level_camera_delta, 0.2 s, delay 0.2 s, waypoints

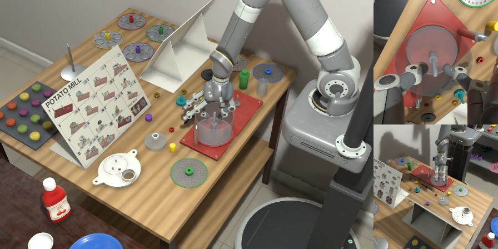R 107 1257 1265, -8 100 1, -100 -8 -3, 28, tips 0 -27 175, 30 116 164, 0 24 178, -30 111 167. Camera 1373, 0 72 69, 100 0 0

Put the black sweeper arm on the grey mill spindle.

R500480500500500500502t500499500i500508493m500501500r500512491
